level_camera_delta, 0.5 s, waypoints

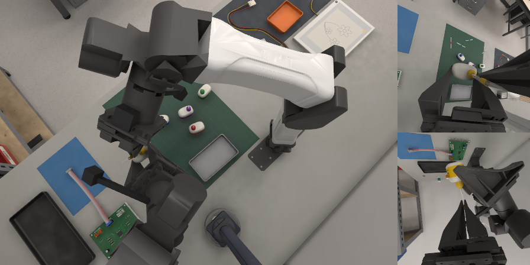R -117 453 68, -38 58 -72, 89 1 -45, 4. L -119 516 72, -20 70 68, 70 -39 60, 46. Camera 1556, 0 97 22, 100 0 0

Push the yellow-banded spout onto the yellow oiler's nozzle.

R502503502502500499496 L502498501501500499497
